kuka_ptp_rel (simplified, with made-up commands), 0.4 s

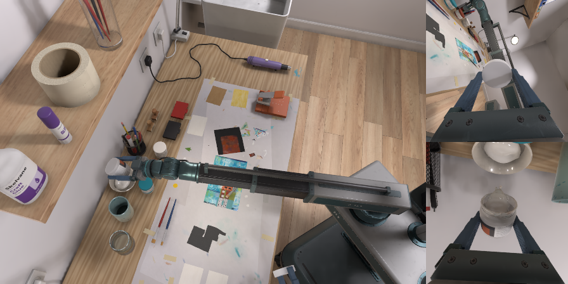R joints 38 170 170 -2 -17 2, 813 -768 143, 75 -60 -30, 62 78 0, 66. L joints -9 59 43 90 -96 165, 487 -140 215, -26 -97 0, -25 7 97, 66. Torso joints 486. Camera 741 -158 1252, -25 -41 -88, -87 50 1

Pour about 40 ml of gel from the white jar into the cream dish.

R: PTP_REL {A1 0.02, A2 0.2, A3 0.2, A4 0.13, A5 -0.28, A6 -0.07}
R: GRIP(56.2)
L: GRIP(55.6)
